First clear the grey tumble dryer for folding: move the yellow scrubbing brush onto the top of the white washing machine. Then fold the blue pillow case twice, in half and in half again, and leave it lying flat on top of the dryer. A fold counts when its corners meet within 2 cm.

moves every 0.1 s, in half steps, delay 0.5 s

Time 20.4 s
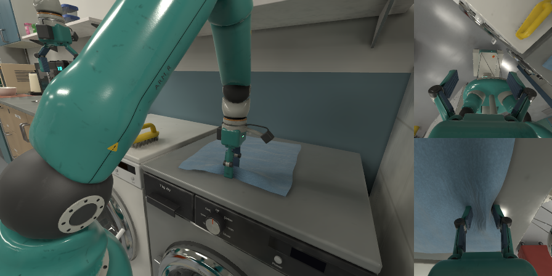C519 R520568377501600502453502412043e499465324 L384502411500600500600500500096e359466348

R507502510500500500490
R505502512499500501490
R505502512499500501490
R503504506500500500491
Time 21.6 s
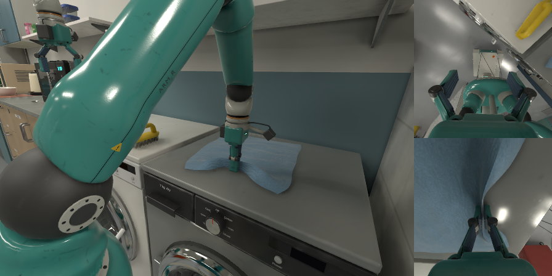C519 R523568382501600502453502412003e501468327 L384502411500600500600500500096e359466348

R487482477497500503500
R481480464
R478484458
R480490459
R482492465
R490494480
hold
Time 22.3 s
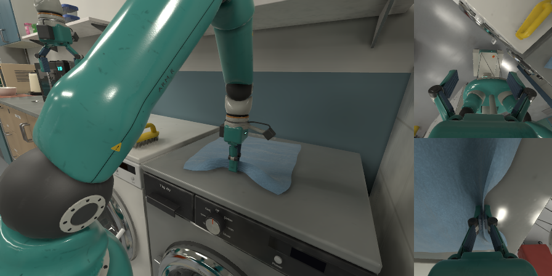C519 R521567380500600501453501412003e500466325 L384502412500600500600500500096e359466348

hold
hold
R499498499
R500496500
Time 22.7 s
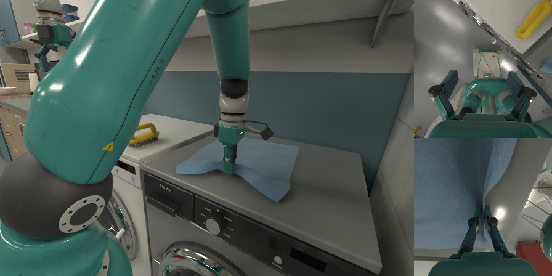C519 R517565372500600501453501412003e496462318 L384502412500600500600500500096e359466348

R503482506
R506464516
R511444528
R516430536
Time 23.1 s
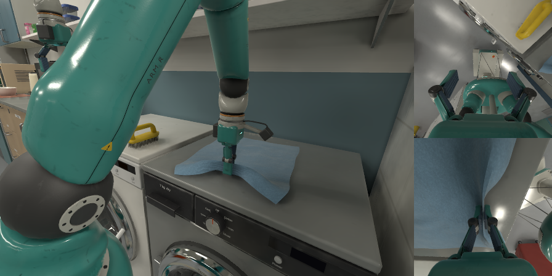C519 R517565371500600500453500412003e496462318 L384502412500600500600500500096e359466348

R523426544
R526426550
R530432557
R534440561
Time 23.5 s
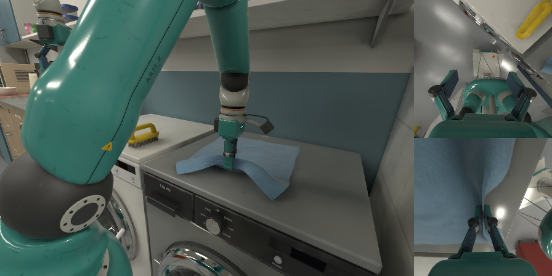C519 R517559373500600500453500412003e496461317 L384502412500600500600500500096e359466348

R539454570
R541468576
R542486580504500496500
R545500583510500493500
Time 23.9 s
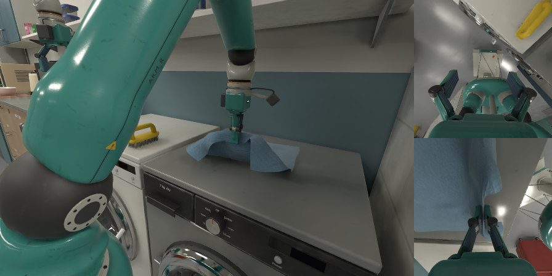C519 R522544384500600501453500412003e495462320 L384502412500600500600500500096e359466348

R544514582516500491500
R544528579522500488500
R541542576523500487500
R539552570522500488500
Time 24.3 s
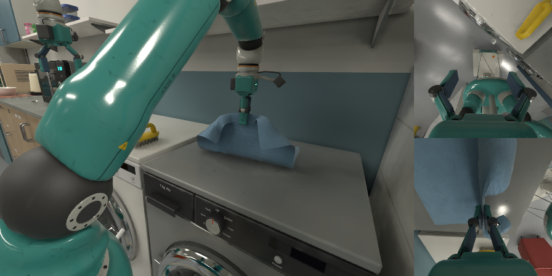C519 R531535399500600501453501412003e499469332 L384502412500600500600500500096e359465348

R535562563519500491500
R532568557516500491500
R527572548512500492500
R521574535509500495500
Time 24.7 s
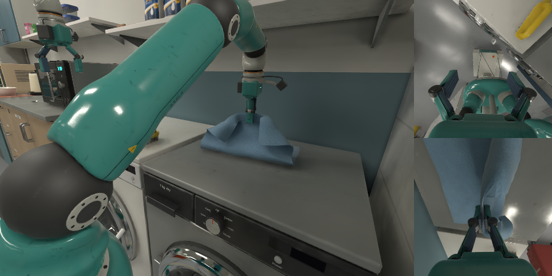C519 R539538415505599511454512412003e502479345 L384502412500600500600500500096e359465348

R514562522
R508544512
R504522504
hold
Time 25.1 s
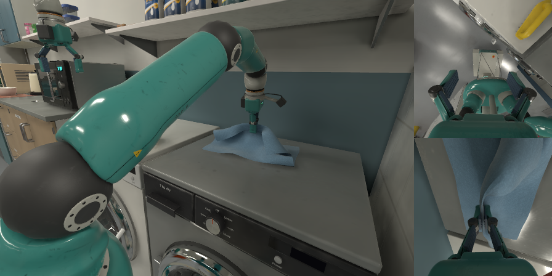C519 R547553430513596524455527415003e505489352 L384502412500600500600500500096e359466348

hold
hold
hold
hold
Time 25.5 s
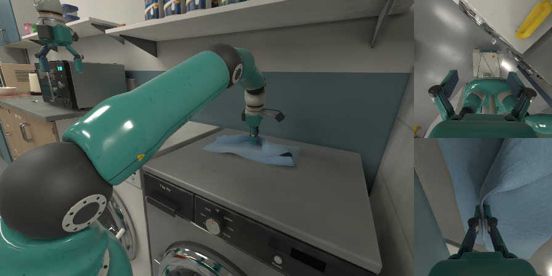C519 R549565435514595527456530416003e507497357 L384502412500600500600500500096e359466348

hold
R500494500501500499512
R500492500501500499527
R499490499
R499488496
R497478494
R494466487499498501504
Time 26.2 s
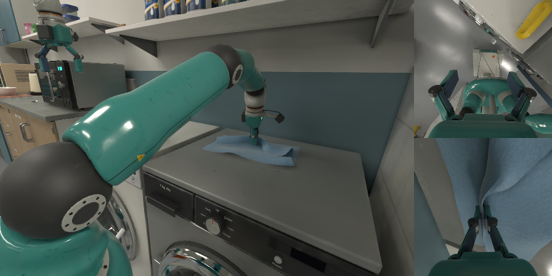C519 R550565435514595527456531416003e507498357 L384502412500600500600500500096e359466348

R487452474496490501500
R482450462489476502513
R474472450479454503500
R470498443470434505520
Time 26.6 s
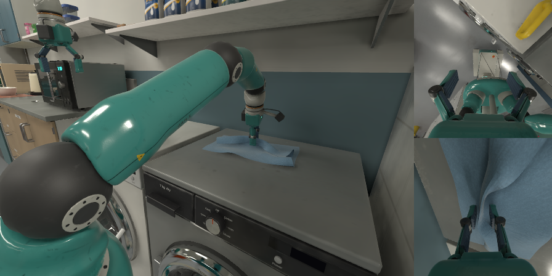C519 R550564435515595528456531416030e506497356 L384502412500600500600500500096e359466348

R468510440464426505500
R472510445469424504518
R479512462477420502500
R491512481489418499517
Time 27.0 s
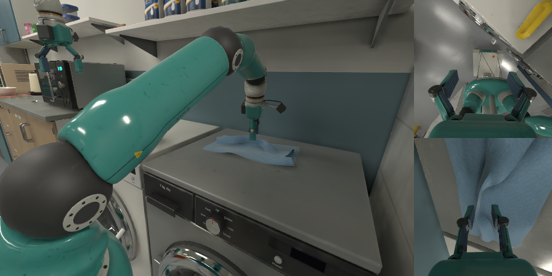C519 R548556431513596526461529413036e505490353 L384502412500600500600500500096e359466348

R497514494497416500500
R500514497499416501516
R500512497500420500500
R500512500500428500510
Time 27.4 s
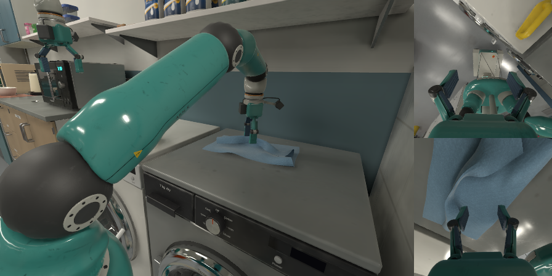C519 R540556418501600505514505401065e505489352 L384502412500600500600500500096e359466348

R500508500500444500500
R500506500500462500500
R501500499500480500500
hold
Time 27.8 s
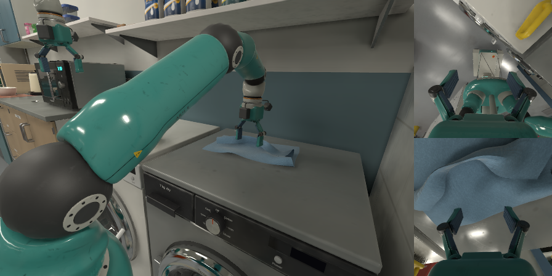C519 R539560415500600500569500428087e505490353 L384502412500600500600500500096e359466348

hold
hold
R499512499
R499528499
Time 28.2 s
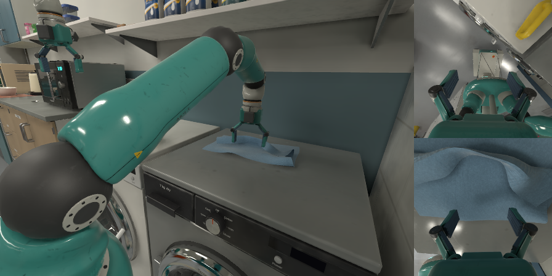C519 R539562416500600500593500464096e506491353 L384502412500600500600500500096e359466348

R500534497
R500530497
R499526499
R499520499
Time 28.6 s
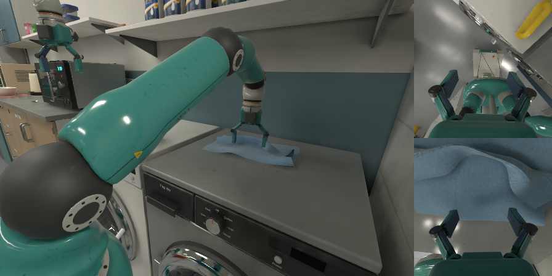C519 R539562415500600500594500466096e506491353 L384502412500600500600500500096e359466348

R500510500
hold
hold
hold
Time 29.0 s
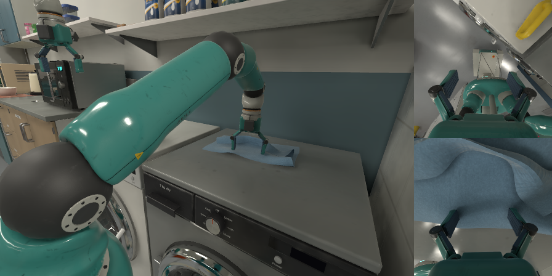C519 R539570415500600500594500466096e507493354 L384502412500600500600500500096e359466348

hold
hold
R493502493500514500500
R487502485500530500500
R480502478500544500500
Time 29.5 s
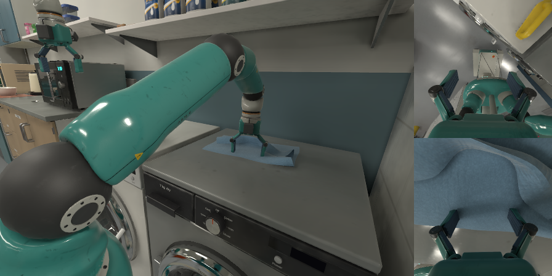C519 R539572415500600500594500466096e507494354 L384502411500600500600500500096e359465348

R477502472500556500500
R476502470500562500500
R477502472500564503500
R480502475500566503500
R484502476499566501500
